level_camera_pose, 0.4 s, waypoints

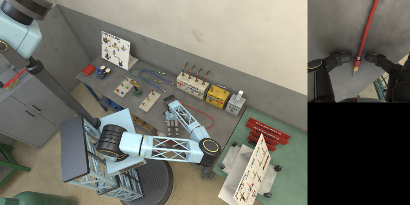R -37 1337 641, 0 99 -13, -1 -13 -99, 26, tips 0 -26 158, 30 124 157, 0 24 160, -30 125 157. Base. Camera 1344, -13 84 53, 99 15 0
R491834410500599487499487401026t500500500i500500500m500500500r500500500 B500500500

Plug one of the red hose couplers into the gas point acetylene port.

R491836410500600495482496402026m500501500
